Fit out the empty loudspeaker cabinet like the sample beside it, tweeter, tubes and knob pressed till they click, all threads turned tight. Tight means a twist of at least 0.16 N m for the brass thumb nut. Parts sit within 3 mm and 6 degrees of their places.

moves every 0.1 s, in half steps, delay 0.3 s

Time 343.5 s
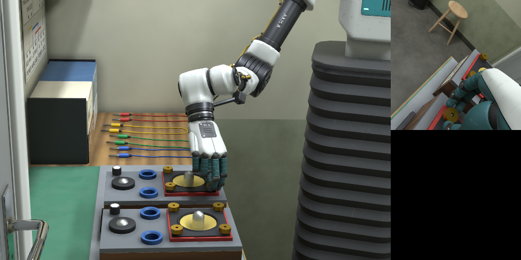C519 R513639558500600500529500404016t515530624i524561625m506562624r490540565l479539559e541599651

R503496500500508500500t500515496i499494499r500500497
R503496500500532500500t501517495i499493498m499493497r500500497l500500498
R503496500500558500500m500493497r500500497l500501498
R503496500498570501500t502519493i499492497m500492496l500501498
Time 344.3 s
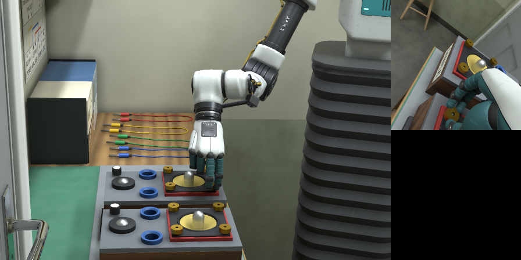C519 R513639559500600500487500401013t511532623i524559624m506562624r490540558l479540553e550605654

R499496498501568502500t512521493
R500496500501544502500
Rt515522492i498493497r500502499
hold
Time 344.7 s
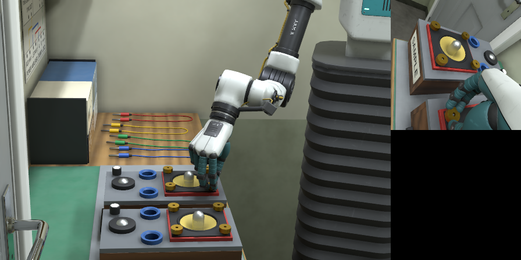C519 R514639558501600500439500420012t508533623i524557624m507562625r490541556l478542551e562607648

hold
R500496503500504500500t508511497i499497499m499493497r500499500
R498496501500498500500t499500500i499500500m500499500
R498496501501462502500t500498500i500502500m500502500
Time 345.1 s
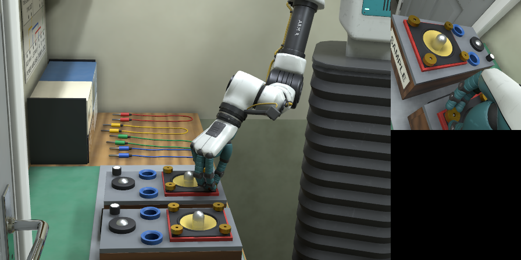C519 R514639558500600500429500429012t508533623i524557624m507562625r490543556l478542551e563607647

R500496503501422502500t500496500i500504500m500504500
R500496503500402500500t503494500i500509500m500507500r500499502l500499501
R501496504500400500500t506495500i500510500m500505500r500499504l501498505
R504494502499398498500t506497501i499508501l500499503
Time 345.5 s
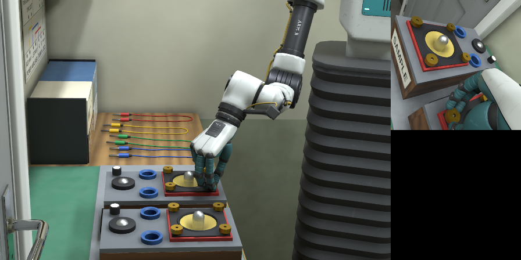C519 R514639558500600500443500418016t507530624i524558624m507563625r490542556l478542551e558607650

R506494501499406498500t505499501i500503501r500499506l501498504
R504494499499440498500l501498503
Ri500499500m499500500r500499504
Rt501501500l500500502
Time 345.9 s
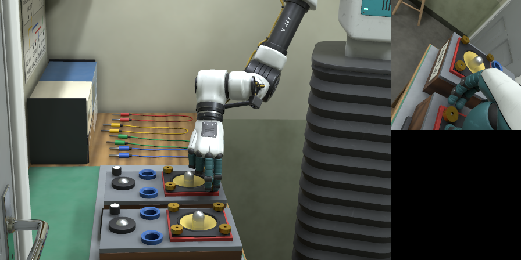C519 R513639558500600500511501401029t513525624i524569625m507569625r490541560l478540555e543601652

Rt501506500i500496500m500496500r500500503l500501502
Rm500491500
Ri500496500m500496500
R501496502t500499500i500495500m500495500
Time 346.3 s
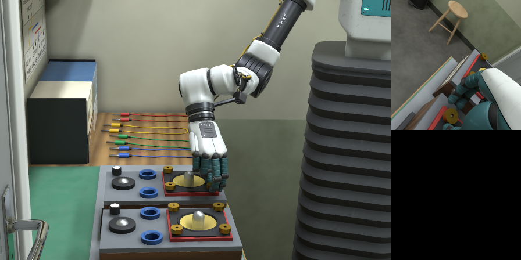C519 R513639558500600500529500404028t515525624i524568625m506569625r490540564l479538558e541599651

Rt500499500m500497500
Rt500504499i499499500m500499500
Rt501515496i499496498m500495498r500500498l500500498
Rt502519494i499494497m499493496r500500497
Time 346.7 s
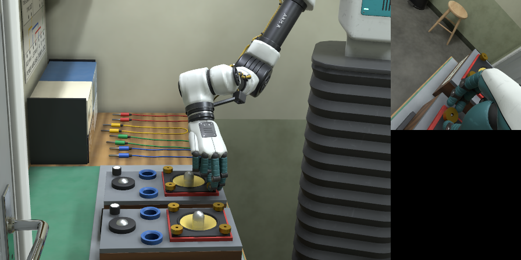C519 R513639558500600500529500404019t515528625i524562625m506562625r490540566l479539559e541599651

Rt501514496i499496498m500495497l501500497
Rt502514496i499495499m499494498r500500497
R503496500498508501500t502515495i499494498m500493497r500500497l501501498
R503496500498534501500t502516495i499493498r500500497l501500498
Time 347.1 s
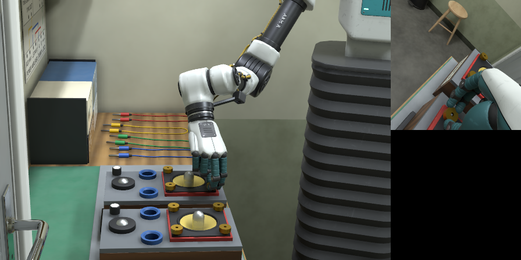C519 R513639559500600500529500404015t515531624i524561624m506561624r490540564l479539557e541599651

R503496500500558500500t502519494i499492497m500492496r500500497l500500498
R504496499500570500500t503520493i498491497r500500497l500500498
R504496499500572500500t506522492i498491497m499489495l500500498
R502496499500572500500r500501497l500501498
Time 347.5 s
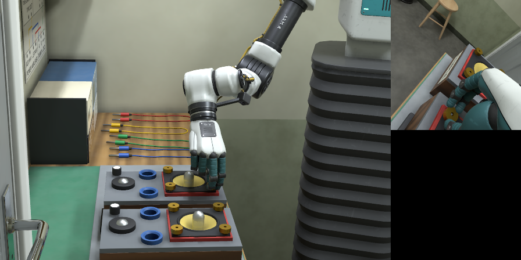C519 R513639559500600500513500401014t513531624i524561624m506561625r490540561l479540555e542601652

R502496499501574502500t511522493l500501498
R500498500501574502500i499494498m499486494
R501504502501568502500t504515495i499496499m500491496r499501499l500501499
R501504502501542502500t505516494
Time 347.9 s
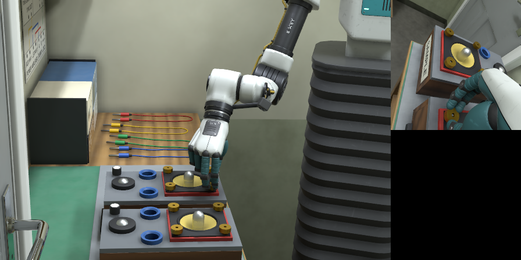C519 R514638558501600500462500408011t511533623i523558624m506562625r490540558l479540552e553606653

R503506500501518502500
R501506502502504499500r500502499
hold
hold
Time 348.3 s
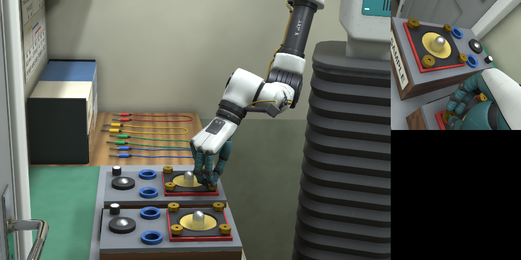C519 R513638558499600499429499429005t510538622i523555623m506560624r490541557l478541551e563607647

Rt507514494i499498499m499492496
Rt506508497i500502500m499496498r500499502l500500501
Rt505497501i500508502m500503500r500498506l500499503
Rt505489502i501512502m500508501l500499505
Rt505487503i501513503m501509502l500499504
Rt505485503m500507501r500500502
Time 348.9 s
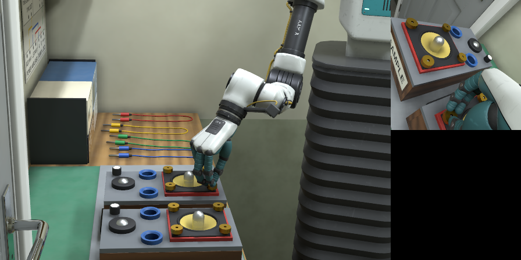C519 R513638558500600499429499430005t510538622i523556623m506560624r490542557l478541552e563607647

Rt505485502m500502500r500500502l500500502
Rt505484503r500500502
Rt503487502i500499500r500500502
Rt499500500r500500502l501500501
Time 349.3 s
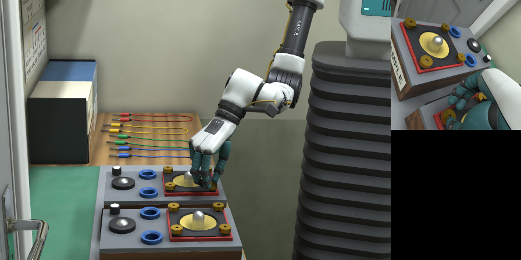C519 R513637558500600499429499430021t513533623i524569626m506569625r490541562l478540556e563607647

R501496502500496500500t498506499r500500502
R501496502500482500500t498507499
R501494502500468500500l500499501
R501494502500460500500
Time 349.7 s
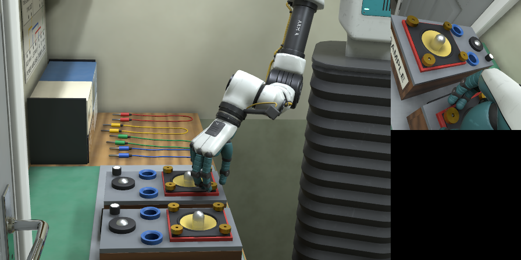C519 R513639558500600500429500429034t517519625i524568626m506568625r490541565l478540558e563607647

R503494500500458500500
R503494500500458500500l501500501
R503494500498458501500
R504496502500458500500
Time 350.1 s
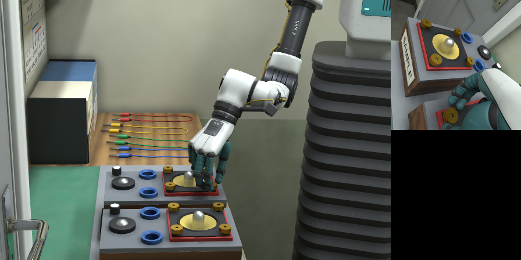C519 R513639558500600500448500415028t515525624i524568626m506568625r490541566l478539559e557607650

R504496502500460500500
R501492502500458500500
R501494502499458498500
R501494502499458498500
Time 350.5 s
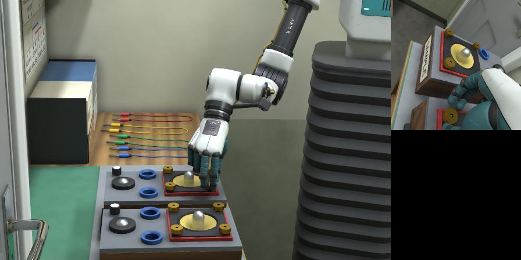C519 R513638558500600500476500403028t515525624i524568626m506568625r490541566l479539559e550605653

R501494502500458500500
R503492500500460500500
R503494500500462500500
R503494500500476500500
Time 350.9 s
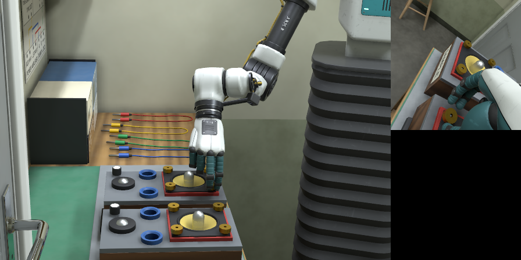C519 R513638558500600500507500400028t515525624i524568626m506568625r490541566l479539559e543602653

hold
R501496502
R501496502t500505500i500494500m500495500
hold
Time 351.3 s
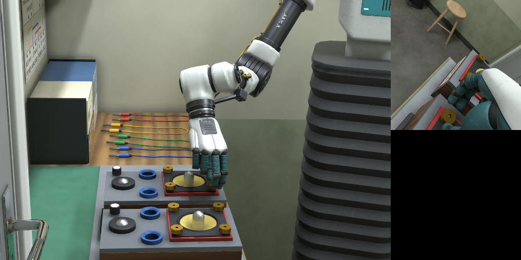C519 R513637558500600500529500404028t515525624i524568626m506568625r490541566l479539559e540599651

Rt500505500i500494500m500495500
Rt500504500i500496500m500495500
Rt500504500
Rt499500500m500499500
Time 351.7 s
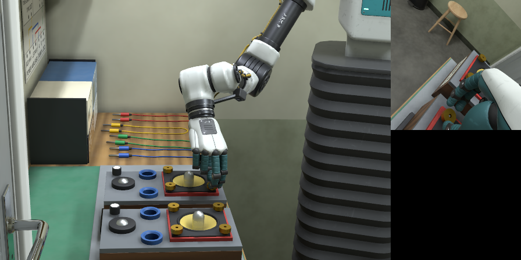C519 R513637558500600500529500404018t515529624i524562626m506564625r490541566l479539559e540599651

Rt500507498i499496499m500497499r500500499l500500499
Rt500508497i499495498m500496498r500500498l500500498
Rt501509497r500500497l500500497
Rt501506498i500495498m500496498r500500497
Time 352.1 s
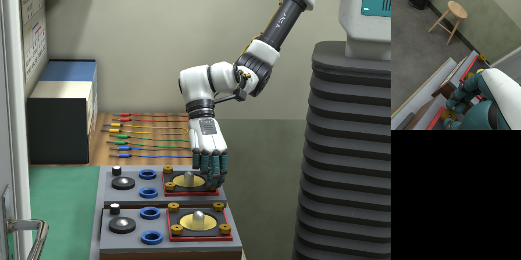C519 R513637558500600500528500404013t515532624i524560626m506561625r490541566l479539559e540599651

R501496502500508500500t501507498i500496499r500500497l500500498
R502496503500532500500t501508498m500495498r500500497l500500498
R502498503498558501500t501509497i499496499r500500497l500501498
R504498502498570501500t501510497i499495499m500494498r500500497l501501498
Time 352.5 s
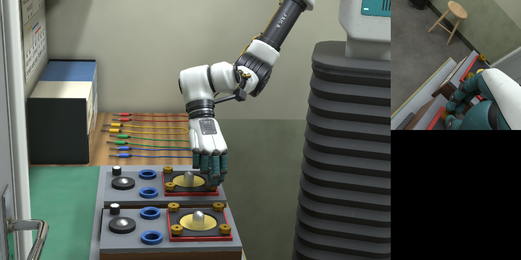C519 R513637558500600500528500404005t516537623i523555624m506559625r490541563l479540557e540599651

R504498502500574500500t502509497i499496499m499495498l501501498
R503498500500574500500t503506498i499497499m499495498r500501497l500501498
R503498500501572502500t504504499i499499499m499496498l500500498
R501500502501572502500t501492503i500506501m501500500r500499508l501498507
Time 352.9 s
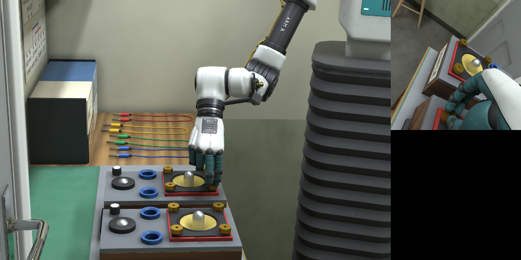C519 R513637558500600499480499402004t512538623i524554625m507560625r490541559l479541554e550605653

R500498503501566502500i501508501l501498507
R502498503501542502500i501506501
Rt500493502r500500502
Rm499500500l500500501
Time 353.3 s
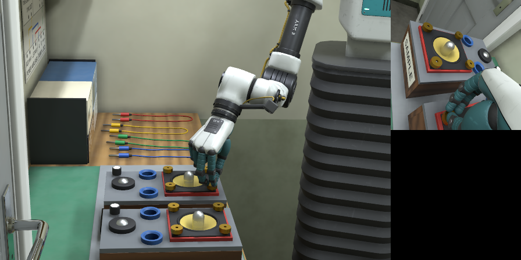C519 R513637558500600499435499424004t515539623i523558625m507559625r491540564l479539558e561607648

Rt500498501i500499500
R501498502500500500500
hold
R503496500500502500500t500489500i500509500m500509500
R503498500500504500500t499487499
